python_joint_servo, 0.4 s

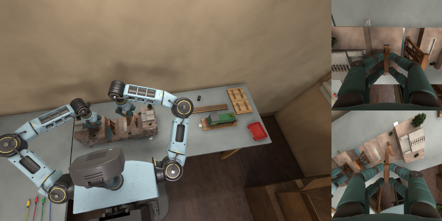R joints 114 25 -88 97 -66 100 7, 415 -49 1137, -1 0 -100, -39 -92 0, 6, tips 19 -11 130, 19 11 130, -19 10 130, -19 -12 130. L joints 123 44 -120 111 -70 77 -33, 439 169 1013, -1 0 -100, -3 -100 0, 6, tips 19 10 131, 19 -12 131, -19 -11 131, -19 11 131. Torso joints 701. Base. Camera -34 -185 1986, 45 -9 -89, -18 -98 0
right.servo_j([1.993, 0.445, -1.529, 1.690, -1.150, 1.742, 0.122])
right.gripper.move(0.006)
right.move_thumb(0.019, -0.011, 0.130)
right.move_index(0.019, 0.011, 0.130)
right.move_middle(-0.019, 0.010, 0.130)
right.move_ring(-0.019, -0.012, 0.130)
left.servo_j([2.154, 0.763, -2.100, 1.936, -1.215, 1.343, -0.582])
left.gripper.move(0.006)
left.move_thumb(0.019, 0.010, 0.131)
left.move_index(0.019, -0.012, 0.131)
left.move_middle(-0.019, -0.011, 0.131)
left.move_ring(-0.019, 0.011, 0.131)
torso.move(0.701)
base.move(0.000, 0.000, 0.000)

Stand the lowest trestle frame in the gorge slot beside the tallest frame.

right.servo_j([1.993, 0.444, -1.529, 1.688, -1.150, 1.742, 0.121])
right.gripper.move(0.000)
right.move_thumb(0.019, 0.003, 0.123)
right.move_index(0.019, -0.011, 0.118)
right.move_middle(-0.019, -0.012, 0.118)
right.move_ring(-0.019, 0.012, 0.118)
left.servo_j([2.151, 0.763, -2.101, 1.936, -1.218, 1.340, -0.581])
left.gripper.move(0.013)
left.move_thumb(0.019, 0.015, 0.131)
left.move_index(0.019, -0.016, 0.131)
left.move_middle(-0.019, -0.016, 0.131)
left.move_ring(-0.019, 0.016, 0.131)
